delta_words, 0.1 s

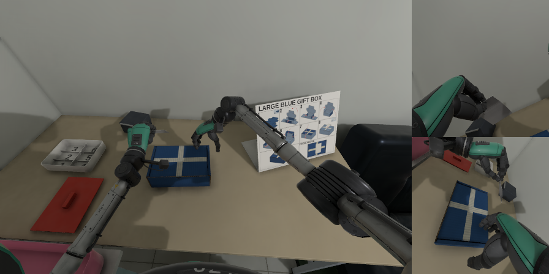R 5 503 431, 11 99 -13, -93 15 34, 75, tips 15 2 125, 21 92 125, 4 92 125, -12 92 122, -28 93 108. L -213 447 474, 3 58 82, 5 82 -58, 0, tips 16 -40 124, 21 -50 125, 4 -50 125, -12 -46 121, -28 -49 110. Base. Head 3 45. Camera 1442, 0 72 70, 100 0 0

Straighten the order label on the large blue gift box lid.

R right 2 down 1 away 1 ccw 1 open 1t500500500i499500500m500500500r500500500l500500500 L right 53 down 2 near 37 ccw 4 tipright 1t502488496i499509496m500505498r499500500l500500500
